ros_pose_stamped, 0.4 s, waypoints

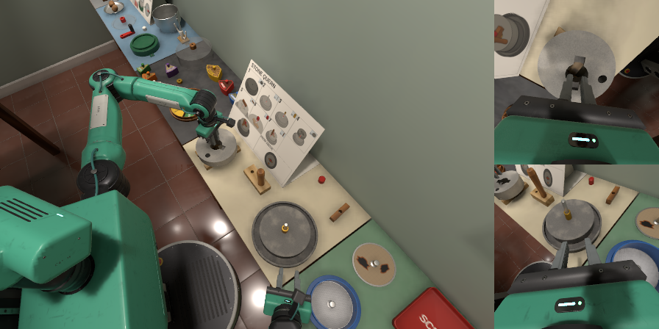R 480 -127 141, 39 68 -62, 87 -50 0, 33. L 408 434 94, 0 0 -100, -76 -65 0, 16. Base. Camera 393 -180 924, 10 48 -87, 94 -32 -7
right_pose: {position: {x: 0.4804, y: -0.1270, z: 0.1409}, orientation: {x: -0.778, y: -0.451, z: -0.379, w: 0.219}}
right_gripper: {position: 0.0327}
left_pose: {position: {x: 0.4076, y: 0.4338, z: 0.0939}, orientation: {x: 0.907, y: -0.421, z: -0.001, w: 0.000}}
left_gripper: {position: 0.0162}
base: {forward: 0.0000, left: 0.0000, turn_left: 0.000}

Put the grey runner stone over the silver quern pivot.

right_pose: {position: {x: 0.4805, y: -0.1272, z: 0.1407}, orientation: {x: -0.778, y: -0.451, z: -0.379, w: 0.218}}
left_pose: {position: {x: 0.4071, y: 0.4338, z: 0.0861}, orientation: {x: 0.907, y: -0.421, z: -0.001, w: 0.000}}
base: {forward: -0.0002, left: 0.0000, turn_left: 0.000}
